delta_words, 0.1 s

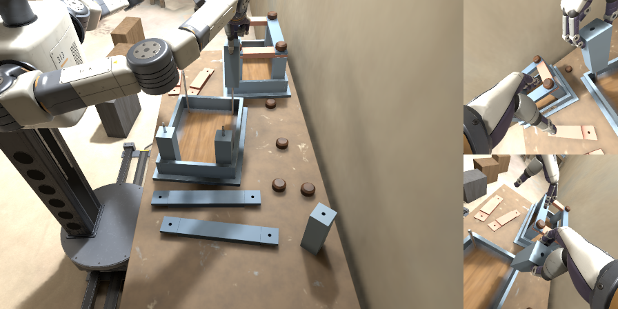R -3 509 974, -2 100 -3, 9 3 100, 45, tips 15 17 124, 24 76 126, 6 76 126, -10 42 56, -22 42 51. L -88 508 1156, 0 100 0, -100 0 -3, 96, tips 15 12 123, 21 -106 124, 4 -106 125, -13 -107 122, -28 -104 102. Camera 821, -1 73 68, 100 1 0

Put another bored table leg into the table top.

R down 37 tipaway 0 close 15t501524495i499488498m499487496r499499501l501499501 L right 0
